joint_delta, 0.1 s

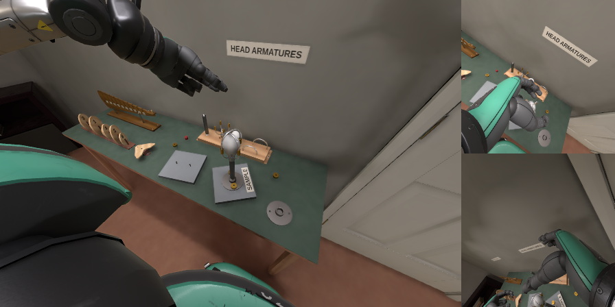R joints 65 33 -2 106 81 -82 79, 487 -142 646, 2 98 -20, 100 -3 -3, 96, tips 15 -12 123, 21 106 124, 4 106 125, -13 107 122, -28 104 102. L joints 57 103 -24 142 -90 62 -61, 398 220 454, 38 -70 -61, -70 -64 30, 47, tips 15 -16 124, 24 -77 125, 6 -79 125, -10 -40 66, -21 -39 59. Torso joints 301. Base. Head 27 43. Camera 103 38 597, 60 33 -73, 45 -89 -3

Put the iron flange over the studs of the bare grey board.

R500500500499500500499500 L423329514516339595497494t500498500i500500500m500502500r500500500l500500500 B500500500 E499499
